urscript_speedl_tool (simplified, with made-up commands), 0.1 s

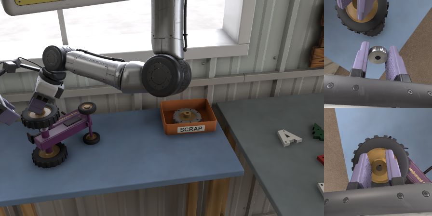R -376 542 841, -53 84 -11, -21 0 98, 27. L -415 511 750, 37 84 40, 57 13 -81, 31. Base. Camera 749, 0 55 84, 100 0 0

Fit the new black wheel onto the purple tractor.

right: speedl(in_tool([-0.046, 0.009, 0.071, 0.00, 0.00, 0.00]), a=5)
right: rq_move(254)
left: speedl(in_tool([0.000, 0.000, 0.000, 0.00, 0.00, 0.00]), a=5)
left: rq_move(251)
set_base([0.000, 0.000, 0.00])
